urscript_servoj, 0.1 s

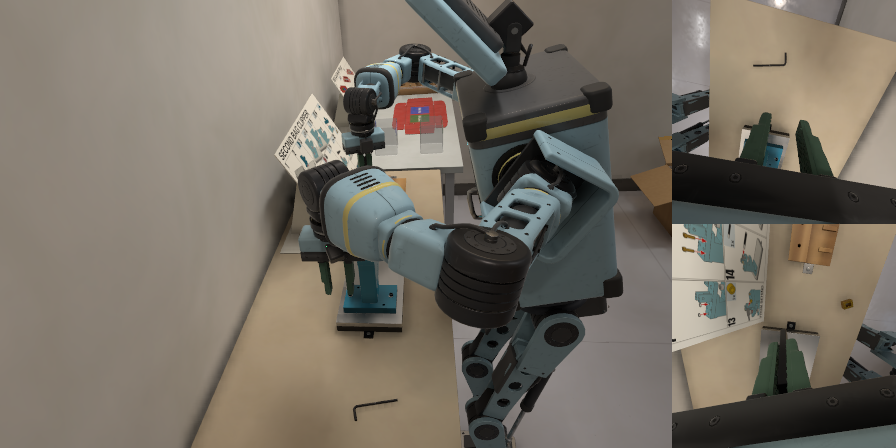R joints 118 53 -102 124 -82 85 -41, 375 -226 247, 1 0 -100, -94 -35 0, 8. L joints 134 70 -112 122 -77 92 -40, 366 342 290, 0 0 -100, 100 0 0, 30. Torso joints 498. Base. Camera 207 1034 851, 18 -84 -52, -98 -15 -11
servoj([2.0629, 0.9293, -1.7810, 2.1587, -1.4324, 1.4902, -0.7170]) # right
rq_move(237) # right
servoj([2.3321, 1.2287, -1.9461, 2.1229, -1.3437, 1.6015, -0.7050]) # left
rq_move(186) # left
set_torso([0.498])
set_base([0.000, 0.000, 0.0000])

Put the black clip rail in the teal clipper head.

servoj([2.0724, 0.7746, -1.7245, 2.1095, -1.3756, 1.5077, -0.8970]) # right
rq_move(254) # right
servoj([2.3313, 1.2294, -1.9465, 2.1231, -1.3439, 1.6002, -0.7058]) # left
set_base([0.000, 0.000, 0.0001])
